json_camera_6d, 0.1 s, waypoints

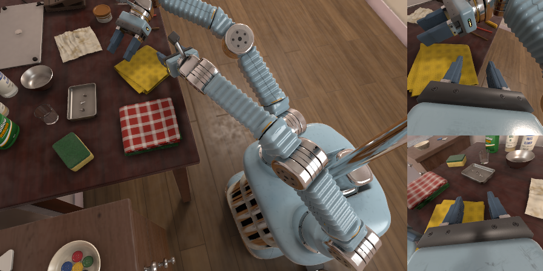R -272 -268 751, -47 88 -1, -86 -46 21, 55. L -112 -268 755, -50 -52 69, 84 -48 25, 55. Camera 1384, 2 -44 -90
{"right": {"position": [-0.272, -0.268, 0.751], "rotation": [-0.185, -0.108, -0.977, -0.862, -0.460, 0.214], "gripper": 0.055}, "left": {"position": [-0.112, -0.268, 0.755], "rotation": [-0.201, -0.709, -0.676, 0.844, -0.476, 0.249], "gripper": 0.055}}

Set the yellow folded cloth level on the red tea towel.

{"right": {"position": [-0.272, -0.268, 0.752], "rotation": [-0.185, -0.108, -0.977, -0.862, -0.459, 0.214], "gripper": 0.055}, "left": {"position": [-0.112, -0.268, 0.755], "rotation": [-0.201, -0.709, -0.675, 0.844, -0.476, 0.248], "gripper": 0.055}}
